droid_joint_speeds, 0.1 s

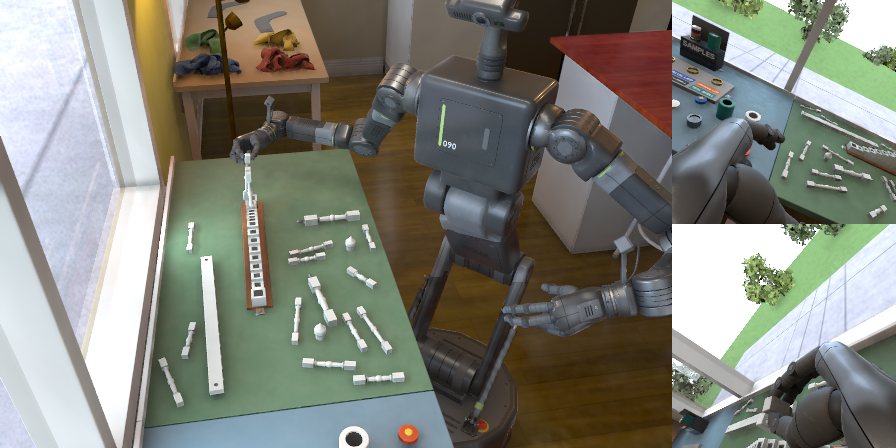R joints -27 29 74 71 119 -80 1, 182 -630 997, 71 70 -6, 70 -72 -3, 10, tips 15 32 124, 23 56 126, 6 59 123, -10 42 56, -22 41 51. L joints -6 61 14 105 120 -66 8, 365 297 1076, -22 -84 -50, -97 25 0, 96, tips 15 12 123, 23 -106 124, 6 -106 125, -10 -40 66, -22 -39 60. Torso joints 376. Base. Camera 1276 499 1893, -65 -48 -59, -59 81 0

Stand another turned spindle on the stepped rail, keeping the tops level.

[-0.05, -0.04, -0.07, 0.07, -0.06, 0.13, 0.29, 1.00, 0.000, 0.000, 0.000, 0.000, 0.000, 0.000, 0.000, 0.000, 0.000, 0.000, 0.000, 0.000, 0.000, 0.000, 0.000, 0.00, 0.00, 0.00, 0.00, 0.00, 0.00, 0.00, 0.00, 0.000, 0.000, 0.000, 0.000, 0.000, 0.000, 0.000, 0.000, 0.000, 0.000, 0.000, 0.000, 0.000, 0.000, 0.000, 0.000, 0.000, 0.000, 0.00]
